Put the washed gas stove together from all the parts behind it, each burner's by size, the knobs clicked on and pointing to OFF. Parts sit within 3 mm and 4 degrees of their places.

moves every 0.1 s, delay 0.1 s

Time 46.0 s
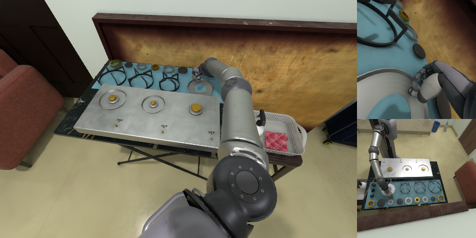C555 R524642423498600506462494592001t515529591i515550592m506537562r492534555e543577329 E460555

R500501499t500499500
hold
Rt500498501
Rt500502501i501496500
Rt500503501i501495500
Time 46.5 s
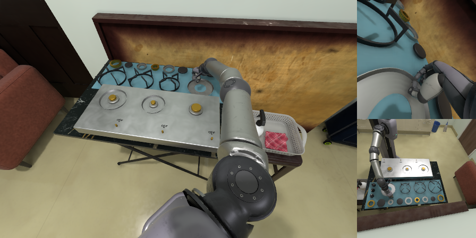C555 R524643423498600506462494592001t515530589i515550592m506537562r492534555e543577329 E460555

R500501499t500503501i501495500
Rt500503501i500500499
Rt500503501
hold
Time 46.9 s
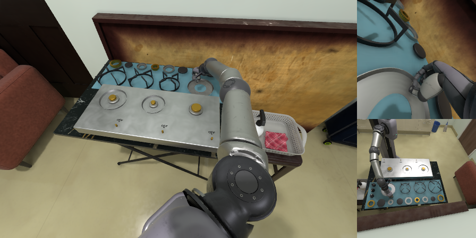C555 R525643423498600506462494592000t515534590i516547592m506537562r492534555e542577330 E460555

Rt500503501
Rt501504497i501492496m500500499r500500499
Rt502511492i503485491m500500497r500500497
R499496498t503516487i504480485
R500490498i504482487m500500497
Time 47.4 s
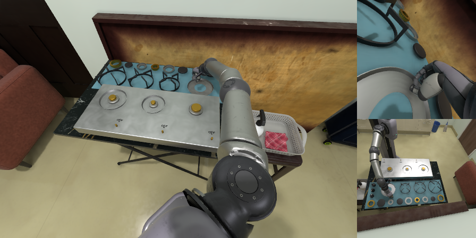C555 R525643423498600506462494592000t515536589i515547591m506537561r492534554e542577330 E460555

R500481498t503518487i504481486m500500497r500500498
R500473498r500500498
R499464497m500500497r500500498
R498458495e517478495
